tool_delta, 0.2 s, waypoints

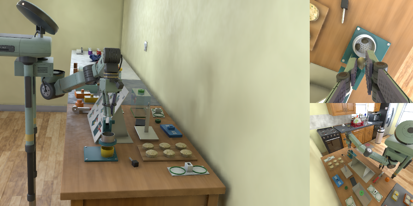R -155 465 1425, 4 99 -13, -78 -5 -62, 14. Base. Camera 669, 2 27 96, 100 -9 0

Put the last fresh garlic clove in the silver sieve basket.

R499507531504499514497 B500500500
